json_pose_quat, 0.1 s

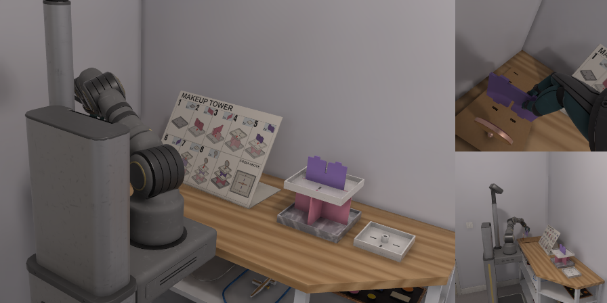R 380 545 147, -7 26 -96, 100 -2 -7, 0, tips 12 32 104, 18 43 106, 3 44 105. Base. Camera -760 -715 736, 78 51 -36, 56 -82 6
{"arm": {"position": [0.380, 0.545, 0.147], "rotation": [0.118, -0.712, -0.689, -0.068], "gripper": 0.000, "thumb": [0.012, 0.032, 0.104], "index": [0.018, 0.043, 0.106], "middle": [0.003, 0.044, 0.105]}, "base": [0.000, 0.000, 0.000]}

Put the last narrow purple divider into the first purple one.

{"arm": {"position": [0.381, 0.540, 0.150], "rotation": [0.117, -0.717, -0.684, -0.069], "thumb": [0.020, 0.071, 0.077], "index": [0.014, 0.013, 0.086], "middle": [0.005, 0.029, 0.097]}}
